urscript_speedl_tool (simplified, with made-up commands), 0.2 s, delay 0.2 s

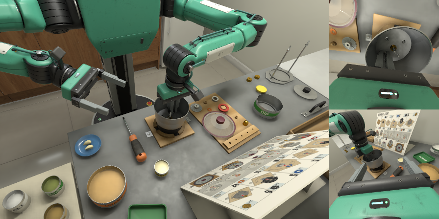R -126 368 381, 94 26 -23, -23 0 -97, 110. L 57 488 445, 0 100 1, -88 0 -47, 8. Base. Camera 550, 4 74 67, 100 -6 0

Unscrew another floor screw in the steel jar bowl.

right: speedl(in_tool([0.000, 0.000, 0.000, 0.00, 0.00, 0.00]), a=5)
right: rq_move(0)
left: speedl(in_tool([0.000, -0.001, 0.002, 0.00, 0.00, -2.09]), a=5)
left: rq_move(255)
set_base([0.000, 0.000, 0.00])
